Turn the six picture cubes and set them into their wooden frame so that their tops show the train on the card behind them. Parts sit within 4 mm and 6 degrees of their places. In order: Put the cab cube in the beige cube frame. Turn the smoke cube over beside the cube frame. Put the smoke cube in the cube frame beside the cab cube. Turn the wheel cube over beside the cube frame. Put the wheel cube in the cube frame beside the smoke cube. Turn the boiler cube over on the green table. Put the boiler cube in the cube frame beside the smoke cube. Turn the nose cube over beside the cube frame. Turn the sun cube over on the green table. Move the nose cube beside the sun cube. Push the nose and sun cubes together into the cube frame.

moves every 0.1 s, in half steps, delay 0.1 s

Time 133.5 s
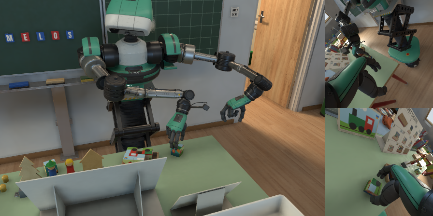C526 R522675512500600500452499412062t515508624i524585625m507586625r490540566l478539560e450615527 L588657536500600500600500493055t515488624i524418625m506418625r490460566l478461560e587608608

hold
hold
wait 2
R496508501t500501500i500499500m500499500
R494516501t500506500i500496500m499497500r500500499l501501499
R494522501t500502500i500497500m500498500r499500500l501500500
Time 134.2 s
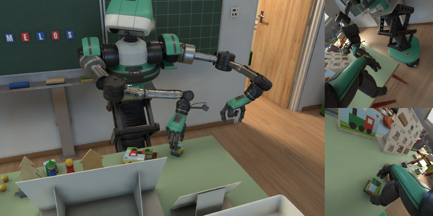C526 R521677512500600500452500412058t515511624i524583625m506584625r490540566l479539559e450616527 L588657536500600500600500493055t515488624i524418625m506418625r490460566l478461560e587608608

R496524501t500503500r499500500
R498516498t500507500i500496500m500496500r500500499l500500499
Rt500504500i500495500m500495500r501500500l500501500
Rt500509500i500490500m500490500l500500501
Rt500504500i500495500m500495500r500500501l500500501
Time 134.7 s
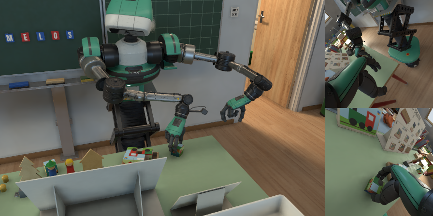C526 R521680512500600500452499412043t515517625i524575625m507576625r491540566l479539560e450618527 L588657536500600500600500493055t515488624i524418625m506418625r490460566l478461560e587608608

Ri500495500m500495500
Rt500501500i500499500m500499500
Rt500505499i500497500m500498499r500500499l500500499
Rt501510498i499496499m500496499r500500497l501500497
Rt501512498i499495499m500495499
R500498500t501512498i499493499m500494499r500500497
R500490500r500500497l501500497
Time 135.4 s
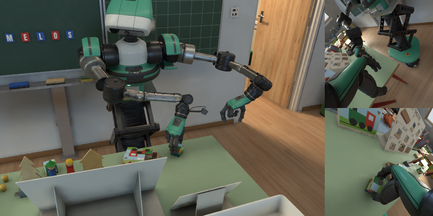C526 R521680512500600500452499412041t515519624i523575625m507575625r490540563l479539557e450618527 L588657536500600500600500493055t515488624i524418625m506418625r490460566l478461560e587608608

R500476500
R500460500r500500497
R500444500r500500497l500500498
R500432500502500500500
R498428498r500501497l500500498
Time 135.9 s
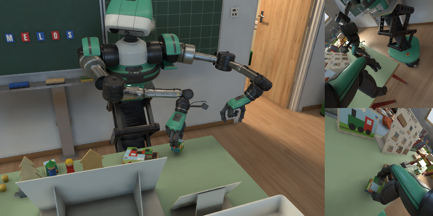C526 R521670512500600500452500412040t515519624i524574625m507574625r490540559l479539554e449613525 L588657536500600500600500493055t515488624i524418625m506418625r490460566l478461560e587608608

R490430497500498500500e490456483
R477436495500496500500e477452477
R454452486500492500500r499501499l500501499e451454468
R431470479500486500500e424446460
R405486472500480500500e397456457
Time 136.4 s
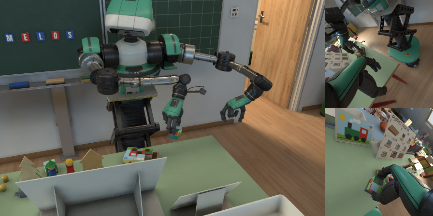C526 R514654510500600500456500410040t515519624i524574625m507574625r490541557l479540552e438601518 L588657536500600500600500493055t515488624i524418625m506418625r490460566l478461560e587608608

R389494469500478500500r500502499l500501499e376476462
R383498467502476500500e365484474
R383500467502476500500e361488489
R385498467500476500500e357490503
R385498467500476502500e359490519
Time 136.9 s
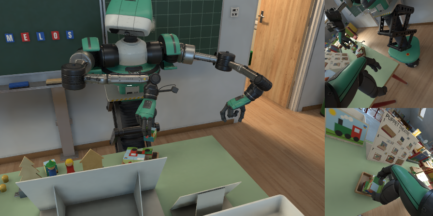C526 R480653500501600500479500402040t515519624i524574625m507574625r490543556l478541551e401596512 L588657536500600500600500493055t515488624i524418625m506418625r490460566l478461560e587608608

R383500467500476502500e357494535
R383498467500478500500e358496554
R383500467500478500500e362502569
R383500467500478500500e370504584
R383502467500476500500e384510596
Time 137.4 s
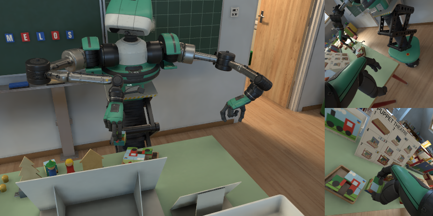C526 R452653492500600500499500400040t515519624i524574625m507574625r490543556l478541551e363596528 L588657536500600500600500493055t515488624i524418625m506418625r490460566l478461560e587608608

R382496465498476500500e397510607
R382498465498478500500e416510608
R383498467500478500500
R383498467500476500500
R382500465498476500500
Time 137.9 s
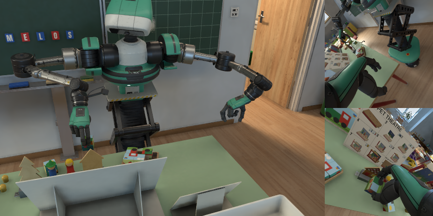C526 R420653483500600501522500402040t515519624i524574625m507574625r490543556l478541551e342599556 L588656536500600500600500493055t515488624i524418625m506418625r490460566l478461560e587608608

R382500465498476500500
R382498465498476500500
R383498467498476500500
R387502469500478502500
R405510472500480502500e499506508
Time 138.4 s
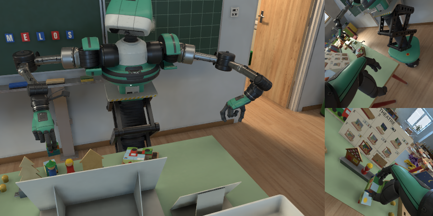C526 R388654474500600500543500410040t515519624i524574625m507574625r490543556l478541551e337600570 L588657536500600500600500493055t515488624i524418625m506418625r490460566l478461560e587608608

R427522480498484500500e500506500
R454538488498490500500e501504496
R477548495e501500492
R492558501500498502500e505500489
R498560500e504500487
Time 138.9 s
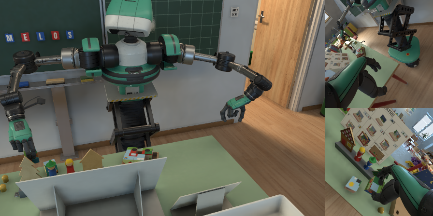C526 R374663469500600500552500414040t515519624i524574625m507574625r490543556l478541551e338601568 L587657536500600500600500493055t515488624i524418625m506418625r490460566l478461560e587609608

R500556502e504502487
R500550502
R500536502
R500522500
R500510500
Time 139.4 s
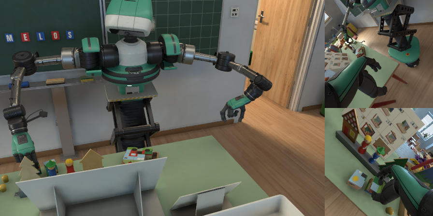C526 R374676469500600500552500415040t515519624i524574625m507574625r490543556l478541551e338601565 L588657536500600500600500493055t515488624i524418625m506418625r490460566l478461560e587609608

hold
hold
hold
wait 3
R509504507500498500500
R518510514500496500500t500508499i500495499m499496499
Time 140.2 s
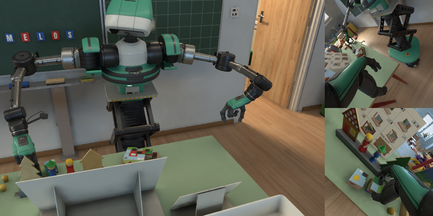C526 R374677470500600500552500415040t515519624i524574625m507574625r490543556l478541551e338601565 L588657536500600500600500493055t515488624i524418625m506418625r490460566l478461560e587609608

R514520514500496500500t500503500i500498500m500499500
R507524509t500499500i500501500m500501500
R503516504t500499500i500502500
Rt500498500i500502500m500502500
Rt500498500i500503500m500503500
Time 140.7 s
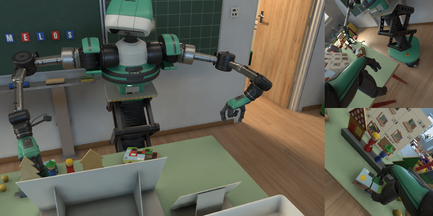C526 R377682472500600500554500416044t515517624i524576625m507576625r490543556l478541551e339601565 L588657536500600500600500493055t515488624i524418625m506418625r490460566l478461560e587609608

R500498500t500495500i500506500m500506500r500499501l500499501
R500490500t500492500i500509500m500509500r500499502l501498503
R500480500500498500500t500499500i500502500m500502500r500498506l501499505
R499468506500492500500t500496500i500504500m500504500r500499504
R498460512500482500500t500492500i500508500m500508500r500497504l500500502
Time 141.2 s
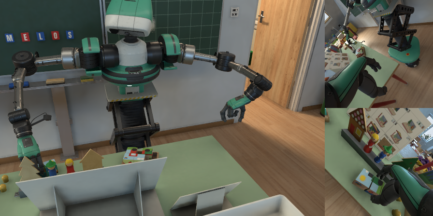C526 R377679472500600500555500417056t515511625i524583626m507583625r490541560l479539555e338601567 L588657536500600500600500493055t515488624i524418625m506418625r490460566l478461560e587609608

R497460521500468500500t500485500i500514500m500514500r500498503l500500502
R496464531500454500500t500482500i500517500m500517500r500499503
R495468537500442498500t500484499m500516500r500500502l500500502e497508510 Le500500498
R493474541502436498500i500508499l500500502
R497480539502434500500t500495499i500504499r500501502
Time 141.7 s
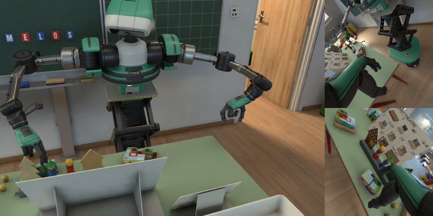C526 R375669480500600499584499445096t515491624i524602625m507604626r490539564l478540558e337602570 L588656536500600500600500493055t515488624i524418625m506418625r490460566l478461560e587608608

R504488532502432500500
R512498515502432500500l501500501
R518506496502432500500
R519514479502434500500
R520520467500434500500
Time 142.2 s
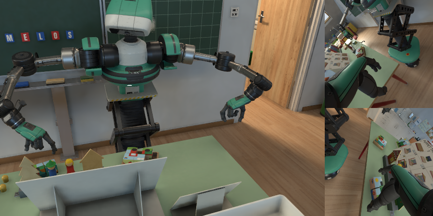C526 R378668483500600500599500512096t515488623i524606624m507606626r490540566l479539559e342600556 L588657536500600500600500493055t515488624i524418625m506418625r490460566l478461560e587609608

R517522463500438500500e552494406
R516518466500446500500e555496414
R511512474500462500500e544496440
R506510485500476500500
R503504494498488500500
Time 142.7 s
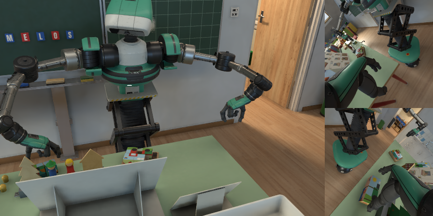C526 R382672475501600501585499553096t515488623i524606624m507606626r490540566l479539559e354599536 L588657536500600500600500493055t515488624i524418625m506418625r490460566l478461560e587608608

hold
hold
hold
hold
hold
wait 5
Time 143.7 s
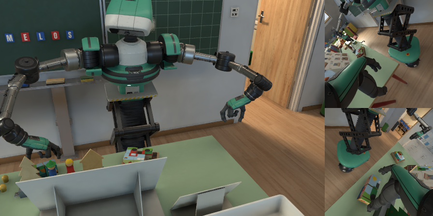C526 R382673475500600500584500554096t515488623i524606624m507606626r490540566l479539559e354599536 L588657536500600500600500493055t515488624i524418625m506418625r490460566l478461560e587608608

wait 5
R498508500
R496518501500498502500
R496528501
R498532500t500507501i500495501m500497499
R498528500t500513501i500489501m500492499
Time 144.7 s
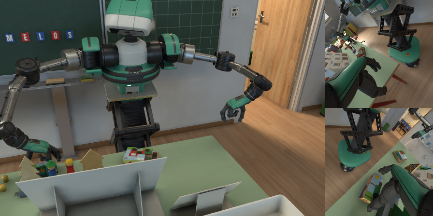C526 R381678475500600500584500555096t515489623i524604625m507606625r490540566l479539559e356601535 L588657536500600500600500493055t515488624i524418625m506418625r490460566l478461560e587608608

R500520500t500515501i500486501m500488500
Rt500504500i500489500m500487500
Rt500504501i499499501m500500501
Rt500509502i499498502m499499501r500500498l500500499
R498502500t500517502i499496502m499498501r500500497l500500497
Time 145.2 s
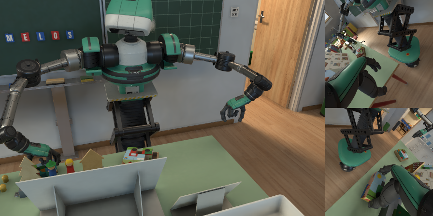C526 R381681475500600500584500555087t515496624i524599626m506599626r490540565l479540559e356602534 L588657536500600500600500493055t515488624i524418625m506418625r490460566l478461560e587608608

Rt500517502i499493501m500495500
R500502502i500491501m500494500r500500497
Rr500500497l501500498
R500500502i500492501l501501498
R500492502r500500497l500501498
R500480500r500500497l500500498
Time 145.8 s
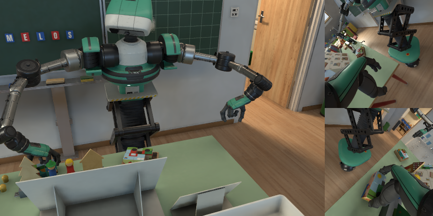C526 R381680475499600500584501555086t515498625i524598625m506598625r491540560l479540555e356602535 L588657536500600500600500493055t515488624i524418625m506418625r490460566l478461560e587608608

R502458500t501515501l500500498
R506440499500502500500r500501498l500500498
R516428502502512500500l500501498
R531422504502522500500r499501499
R551418507500534500500r499501499l500501499
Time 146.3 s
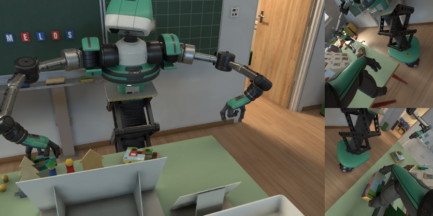C526 R385664476499600500588500547085t515498624i524598625m506599625r490541557l479541552e352598539 L588657536500600500600500493055t515488624i524418625m506418625r490460566l478461560e587608608

R568416509500546500500l500501499
R582420511500554498500r500501499
R593428514500558498500r500501499
R603442516502560500500r500502499
R609458516502562500500
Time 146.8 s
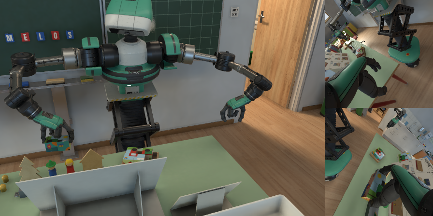C526 R408645479499600500600501499085t515498624i524598625m506599625r490542556l478542551e345596549 L588657536500600500600500493055t515488624i524418625m506418625r490460566l478461560e587608608

R615476517500562498500e498490500
R620486518500560498500e506482485
R622492522500560500500e520478467
R624498522500560500500e535474449
R621502518500560500500e552464434
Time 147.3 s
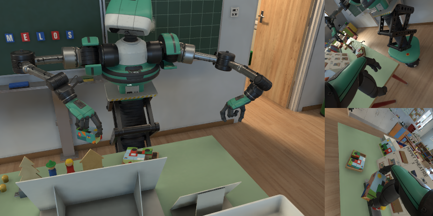C526 R440641485499600500583501445085t515498624i524598625m506599625r490543556l478542551e349591543 L587657536500600500600500493055t515488624i524418625m506418625r490460566l478461560e587608608

R620506518500558500500e572458422
R620510518500558500500e597454414
R621514518500560502500
R620520518500562502500i499491502
R618526518500562500500
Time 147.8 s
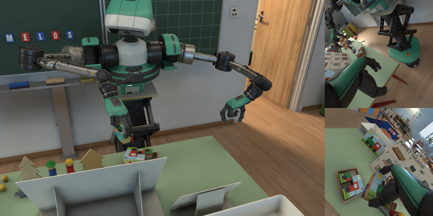C526 R472644489499600501541501409085t515498625i524598625m506599625r490543556l478542551e378580521 L588657536500600500600500493055t515488624i524418625m506418625r490460566l478461560e587608608

R611536517500560500500e663496450
R603544518498556502500e661508470 Le500498500
R583550515498546502500e635520486
R560552512498534498500
R531556508500518498500
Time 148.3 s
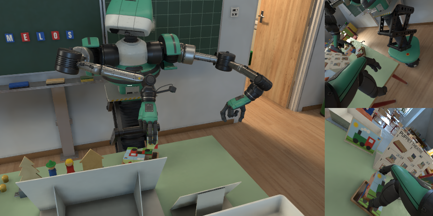C526 R496654493499600500498500400086t515498624i524598626m506599625r490543556l478542551e416584514 L588657536500600500600500493055t515488624i524418625m506418625r490460566l478461560e587608608

R510550503500506500500
R500538502500502500500
R500526502
R500512500
hold
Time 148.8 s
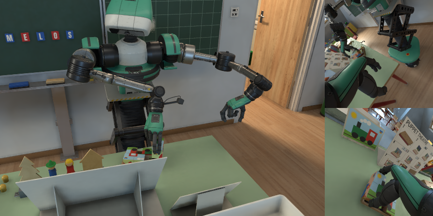C526 R499666494499600500492500400086t515498624i524598626m506599625r490543556l478542551e420589513 L588657536500600500600500493055t515488624i524418625m506418625r490460566l478461560e587608608

hold
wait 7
R500496500
hold
hold
hold
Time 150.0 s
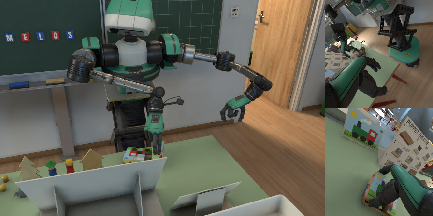C526 R499665494500600500492500400086t515498624i524598626m506599625r490543556l478542551e420589513 L588657536500600500600500493055t515488624i524418625m506418625r490460566l478461560e587608608

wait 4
R502504502500500498500
R504508501498500498500t500515501
R503516504490500499500
R501520506484500500500
R501522508484500500500e521504503
R499518504486500502500
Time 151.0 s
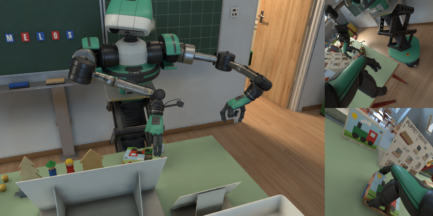C526 R500669494500600492492492401086t514498624i524598626m506599625r490543556l478542551e423591514 L588657536500600500600500493055t515488624i524418625m506418625r490460566l478461560e587608608

R492510503
R482504504498500500500e483510496
R478500503e477514495
R478498501e475512495
R480498501e479506497
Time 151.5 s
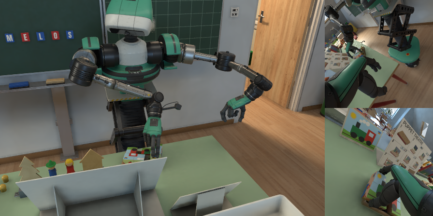C526 R496671495500599487493487401086t514498624i524598626m506599625r490543556l478542551e420593513 L588657536500600500600500493055t515488624i524418625m506418625r490460566l478461560e587608608

R480498503t501515501
R480498503
R482500502
R488508502
R496514501
